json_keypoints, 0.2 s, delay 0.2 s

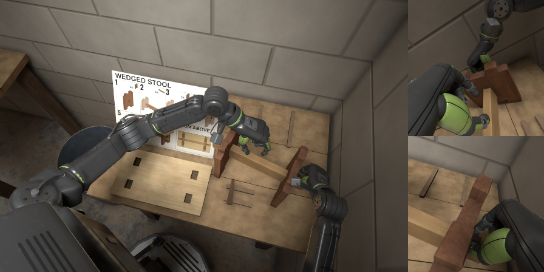R 623 -185 142, -3 32 -95, 97 23 5, 0, tips 16 38 124, 17 57 125, 6 45 63, -10 43 56, -22 41 51. L 546 -37 271, -5 -22 -97, -51 84 -16, 19, tips 15 -23 125, 15 -71 126, 6 -43 74, -10 -40 66, -21 -39 60. Base. Camera 203 -159 1036, 33 32 -89, 67 -74 -2
{"right": {"points": [626.3, -222.7, 256.1, 613.0, -186.9, 142.0, 632.5, -182.3, 142.9], "thumb": [16.0, 37.7, 124.2], "index": [16.5, 57.4, 125.4], "middle": [6.4, 45.0, 63.1], "ring": [-10.2, 42.8, 56.0], "little": [-21.8, 41.4, 51.0]}, "left": {"points": [552.3, -10.3, 388.1, 535.9, -20.4, 268.0, 556.1, -53.5, 274.5], "thumb": [15.2, -23.0, 124.6], "index": [14.8, -71.3, 125.7], "middle": [6.3, -43.4, 73.8], "ring": [-9.8, -40.3, 66.0], "little": [-21.1, -39.1, 59.8]}, "base": [0.0, 0.0, 0.000]}

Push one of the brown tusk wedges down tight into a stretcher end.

{"right": {"points": [627.1, -223.2, 257.1, 604.7, -189.6, 142.5, 642.5, -180.6, 144.3], "thumb": [15.4, 22.6, 124.3], "index": [15.2, 71.5, 125.4], "middle": [6.4, 43.5, 66.1], "ring": [-10.2, 41.3, 59.5], "little": [-21.7, 41.0, 54.0]}, "left": {"points": [552.3, -10.3, 388.1, 535.8, -20.3, 268.0, 556.2, -53.6, 274.5], "thumb": [15.4, -22.6, 124.7], "index": [15.1, -70.8, 125.8], "middle": [6.3, -43.6, 74.1], "ring": [-9.9, -40.2, 66.0], "little": [-20.7, -39.2, 59.2]}}
